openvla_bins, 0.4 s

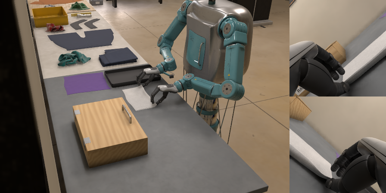R -21 -75 1910, -54 81 23, -77 -37 -52, 17, tips 15 31 124, 21 63 125, 4 62 125. L 58 28 1726, -54 81 23, 77 37 52, 17, tips 15 -31 124, 21 -63 126, 4 -63 125. Base. Camera 1736, 0 -87 -48

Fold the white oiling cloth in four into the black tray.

141 120 129 128 130 127 72 128 124 128 128 131 128 128 132 128 141 120 129 129 129 127 71 128 131 128 128 124 128 128 125 128 128 128 128
